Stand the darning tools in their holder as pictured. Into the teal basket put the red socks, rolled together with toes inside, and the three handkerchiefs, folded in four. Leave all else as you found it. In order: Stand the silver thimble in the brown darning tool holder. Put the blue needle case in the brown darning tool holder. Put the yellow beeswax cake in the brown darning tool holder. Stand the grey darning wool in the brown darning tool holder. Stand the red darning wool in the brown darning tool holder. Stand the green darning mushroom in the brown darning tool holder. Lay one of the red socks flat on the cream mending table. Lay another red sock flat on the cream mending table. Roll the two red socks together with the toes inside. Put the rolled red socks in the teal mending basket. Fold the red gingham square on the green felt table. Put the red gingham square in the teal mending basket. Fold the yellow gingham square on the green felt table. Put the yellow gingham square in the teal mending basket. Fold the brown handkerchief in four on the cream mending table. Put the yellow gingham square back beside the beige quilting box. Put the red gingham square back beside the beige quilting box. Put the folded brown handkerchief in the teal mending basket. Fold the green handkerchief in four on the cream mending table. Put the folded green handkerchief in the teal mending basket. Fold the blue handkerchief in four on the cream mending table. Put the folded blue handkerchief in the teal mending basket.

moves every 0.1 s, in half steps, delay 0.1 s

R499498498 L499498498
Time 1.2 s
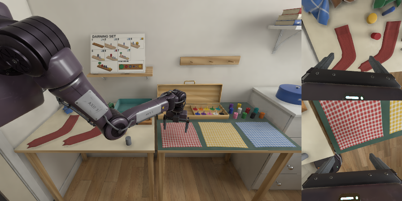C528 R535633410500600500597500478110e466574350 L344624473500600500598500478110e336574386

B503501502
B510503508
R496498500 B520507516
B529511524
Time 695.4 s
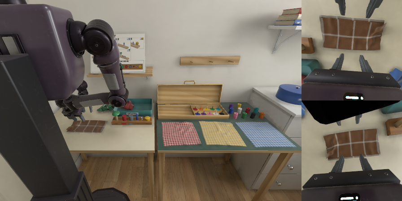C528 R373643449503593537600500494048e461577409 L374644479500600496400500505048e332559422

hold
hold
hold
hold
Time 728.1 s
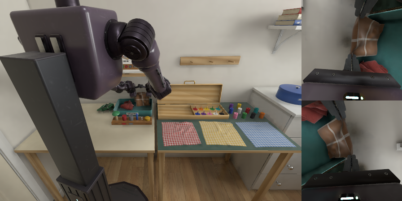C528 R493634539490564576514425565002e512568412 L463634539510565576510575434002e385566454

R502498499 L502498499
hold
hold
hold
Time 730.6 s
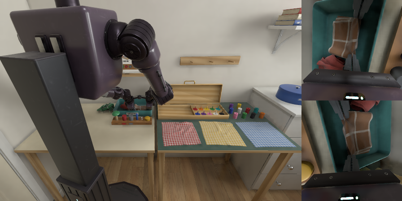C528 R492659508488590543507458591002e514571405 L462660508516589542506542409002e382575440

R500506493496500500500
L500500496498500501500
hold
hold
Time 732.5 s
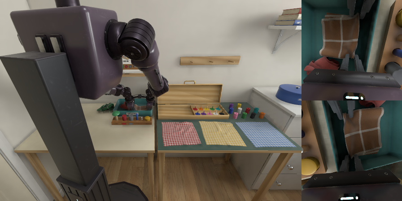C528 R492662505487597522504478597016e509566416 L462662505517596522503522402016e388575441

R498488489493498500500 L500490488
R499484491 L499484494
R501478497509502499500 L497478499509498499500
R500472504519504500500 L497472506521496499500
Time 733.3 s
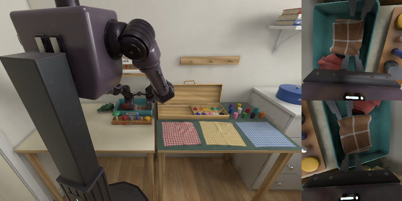C528 R492652506488592538507462592016e516570406 L462653507516591538506537407016e381575440

R500472523530504499500 L500470523528496500500
R500476523523502500500 L499476522523496500500
R498484513513502499500 L499486514513498499500
L498494504506500499500
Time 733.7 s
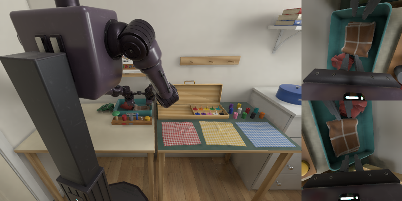C528 R492646512489583555509445583016e519572399 L462647512515582555509554416016e376573444

R501498497
R499498498 L501498497500500500500
hold
L501500502500500500493
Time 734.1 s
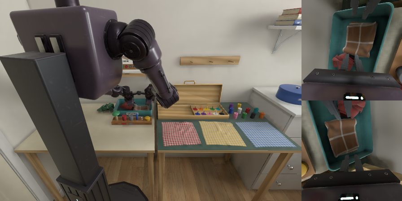C528 R492646512490582556509445583016e520572398 L462647512515582556509555417016e376573444

L499504522505500501500
L499510542509498504484
L500514551512498505500
L498512552512498505500
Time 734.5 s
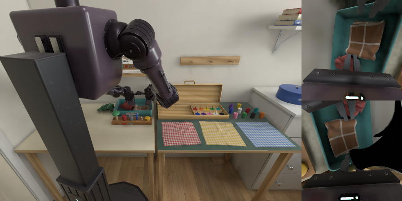C528 R492646512490582556509445583016e520572399 L462649519513579559509559420000e379572446

L497512550
L499514545
L500518535497500499500
L500524523
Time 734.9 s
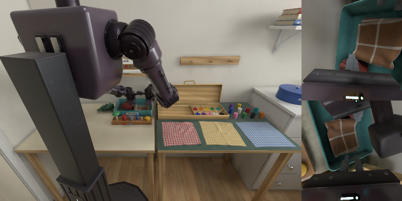C528 R492646512490582556509445583016e520572399 L462653530511577563508562422000e387570449

L498528513496502500500
L499526505496502500500
L498526501496500500500
L498526497496500500500
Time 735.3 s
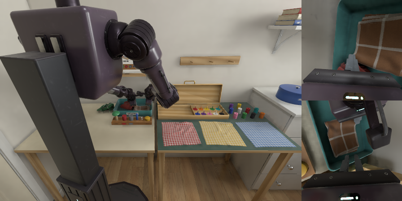C528 R492646512490582556509445583016e520572398 L462659533512579560507559420000e395568450

L498518497
L498512497
hold
L498500497
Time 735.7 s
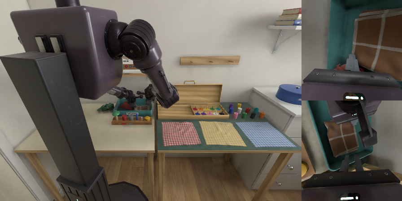C528 R492646512490582556509445583016e520572398 L462664533512580559507558419000e401567450

hold
L498496497
L498488497
L498476492
L497468488
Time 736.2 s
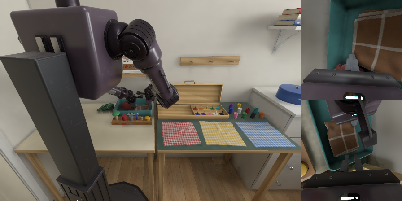C528 R492646512490582556509445583016e520572398 L462663532512580559507558419000e400567450

L496466481
L497470472495500499500
L499476466488502500500
L499486463484502500500
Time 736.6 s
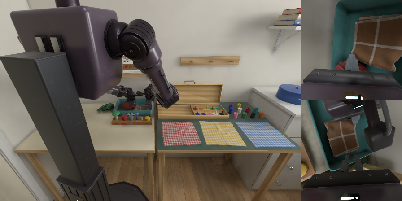C528 R492646512490582556509445583016e520572398 L462657529512581557508557418000e390570449

L499492466484502500500
L499496479
hold
hold
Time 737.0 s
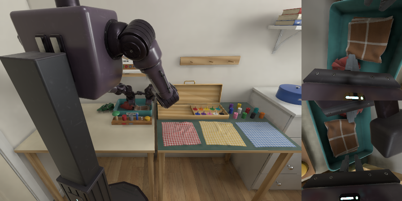C528 R492646512490582556509445583016e520572399 L462655522513586549506548413000e387571448

L499498498
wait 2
L498498497
hold
L496498498
hold
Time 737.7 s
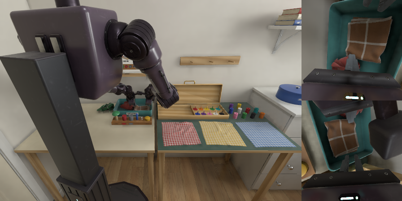C528 R492646512490582556509445583016e520572399 L462655522513586549506548413000e387571448

hold
hold
L502508496493502500500
L504522495488502500500
L504528495488502500500
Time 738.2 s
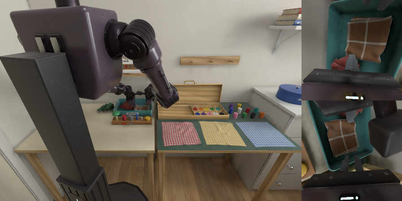C528 R492646512490582556509445583016e520572399 L462656522513587547506547412000e387571448

L501528497490502499500
L499526498493500500500
L498520497496500500500
L498510497
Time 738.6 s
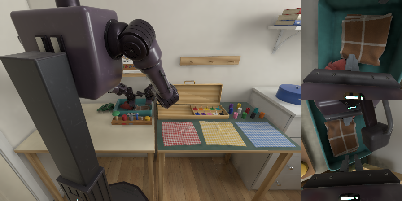C528 R492646512490582556509445583016e520572399 L463662522513591540505540408000e394570449

R500498496500500500497
R499504494497498499500
R498510492492498498490
R498512492489500497500 L498486497
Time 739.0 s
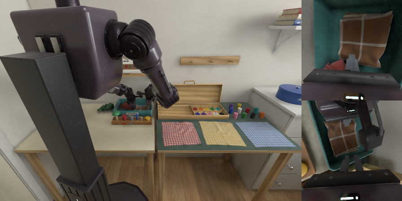C528 R492647511490583555508445583016e520572399 L463664522513591539505539408000e395569449

R497512490488500495500 L498474492503500501500
R497512490488498495500 L499464482504500500500
R496512489489498497500 L502460471504500500500
R497512488489500497500 L503464459e470508492
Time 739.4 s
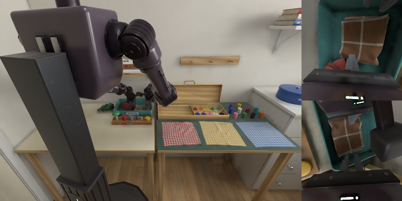C528 R492650510491588548506453588011e518571402 L463659520513590541505541409000e390571448

R498512489491498496495 L505472453497500499500
R499512491491498496500 L503488454493500500500
R498514489489500497500 L502502460491500501500
R498520489489500497500 L502518468491502501500
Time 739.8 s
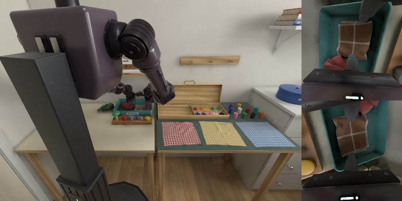C528 R492653508493591541504459591000e516571405 L464654511514591539505539408000e384573444

R499526491490500499500 L500526481491502501500
R500530496 L499530491
R498530497 L501528497
R501524497 L499526498
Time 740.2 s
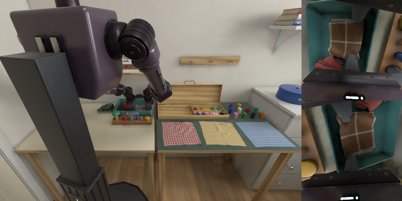C528 R491659506494594534504466594000e512569409 L464659506513593534504534406000e386574443

R501518497 L499518498
R499510498 L498510497
hold
hold
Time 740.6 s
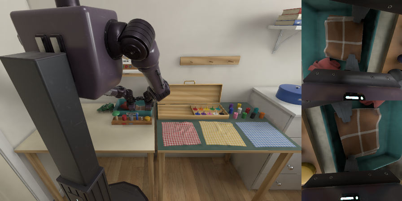C528 R492664506494594534504466594000e510569411 L464664506513593534504534406000e388574443

R498496497 L499496498
R500488496 L499486498
R501476497 L500476500
R500462500506500499500 L499464503506498499500
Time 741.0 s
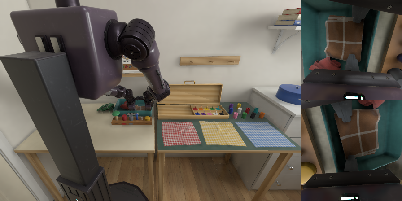C528 R491662506494594535504466594000e511569410 L464662507513593534504534406000e387574443

R498454504512500500500 L499456503512498500500
R499450505516500500500 L499450505517498501500
R501448509521502499500e520510467 L499448510521498499500
R500448504519502500500 L497448506520498498500
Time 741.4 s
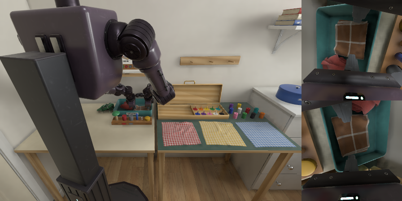C528 R491652508495590544504457590000e516571404 L464652508513589543505543410000e382574443

R503450501516500500500 L496452500514498501500
R502468499 L496470498507498500500
R501490497 L499490498
hold
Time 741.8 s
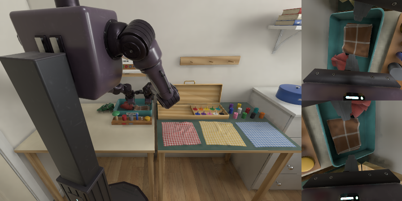C528 R492644508495586551504449586000e520572398 L463645508513585551506550414000e377572445

hold
R500474484500500504500 L493476483502500496500
R500450465501500506500 L486454464500500493500
R500446449500500504500 L488450449
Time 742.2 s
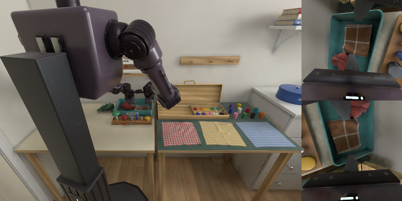C528 R492641506493585552505449586000e521572396 L463641507514585551507551414000e375572445

R498456441 L494456443
R499466440498500501500 L498466438
R500476437496500500500 L500474437497500499500
R499480436496500500500 L501480434495500499500
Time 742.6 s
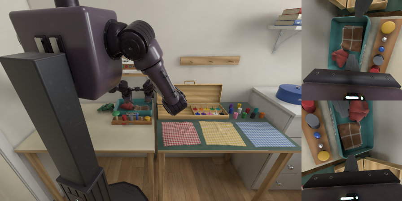C528 R492632494492586551506449586000e526573385 L461633494516585551508550414000e367572442

R497482432493500500500 L498482434494502501500
R498486429493498500500 L498486429492502502500
R498490429493498500500 L497490428493502500500
R498492429491500501500 L497492428493502500500
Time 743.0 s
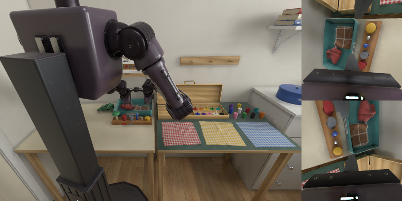C528 R492629479492588547505453588000e530572374 L461629479516587546507545411000e364573438

R498492434491500501500 L498492434493500500500
R499496459 L499494459496500500500
R499498487
R497500499 L500500500
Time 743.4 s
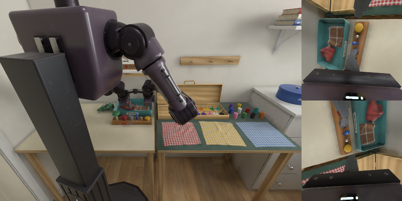C528 R492627468491590543506457590000e532571366 L461628468516589543506542410000e362574436

hold
hold
hold
hold
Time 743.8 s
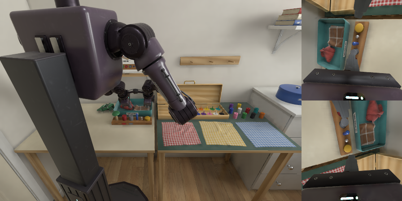C528 R492627468491590543505458590000e531571367 L461628468516589542506542409000e362574436

R496498498
hold
hold
hold
hold
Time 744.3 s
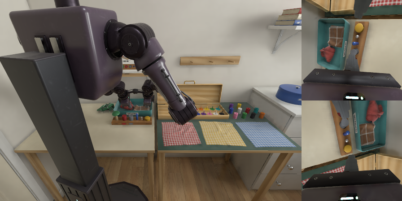C528 R491627468491590543505458590000e531571367 L461628468516589542506542409000e362574436

B498503504
B493513517
B486526535
L487498498499500498500 B479537550
